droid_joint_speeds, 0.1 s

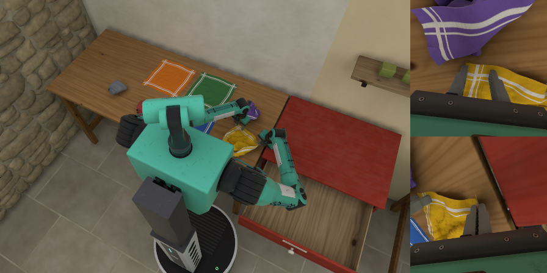R joints 26 28 -44 81 55 -66 45, 587 -159 830, 12 40 -91, -28 -86 -42, 2. L joints 43 -3 -51 46 31 -80 20, 650 1 817, 0 -1 -100, -29 -96 1, 38. Torso joints 831. Base. Camera -332 -339 2385, 44 27 -85, 47 -88 -4

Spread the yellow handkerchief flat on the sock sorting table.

[0.00, 0.00, 0.00, 0.00, 0.00, 0.00, 0.00, 1.00, 0.00, -0.02, 0.00, -0.06, 0.00, 0.04, -0.02, 0.65, 0.000, 0.000, 0.000, 0.00]
